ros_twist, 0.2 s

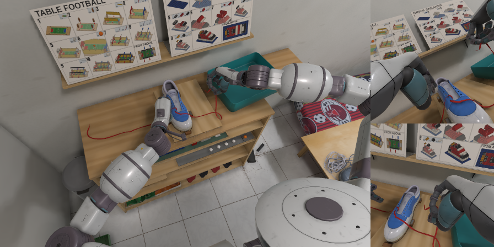R 808 -115 997, 14 43 -89, 99 -5 13, 0, tips 25 50 133, 31 63 135, 9 56 79. L 819 101 953, 59 -33 -74, -74 16 -66, 0, tips 30 -54 100, 26 -60 154, 8 -54 93. Base. Camera 176 271 1826, 51 -20 -84, -37 -93 0

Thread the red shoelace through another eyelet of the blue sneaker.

right_twist: {linear: {x: 0.029, y: 0.096, z: -0.153}, angular: {x: -0.36, y: 0.01, z: 0.03}}
right_gripper: {position: 0.000}
right_thumb: {thumb_x: 0.000, thumb_y: 0.000, thumb_z: 0.000}
right_index: {index_x: 0.000, index_y: 0.000, index_z: 0.000}
right_middle: {middle_x: 0.000, middle_y: 0.000, middle_z: 0.000}
left_twist: {linear: {x: 0.000, y: 0.000, z: 0.000}, angular: {x: 0.00, y: 0.00, z: 0.00}}
left_gripper: {position: 0.000}
left_thumb: {thumb_x: 0.000, thumb_y: 0.000, thumb_z: 0.000}
left_index: {index_x: 0.000, index_y: 0.000, index_z: 0.000}
left_middle: {middle_x: 0.000, middle_y: 0.000, middle_z: 0.000}
cmd_vel: {linear: {x: 0.000, y: 0.000}, angular: {z: 0.00}}
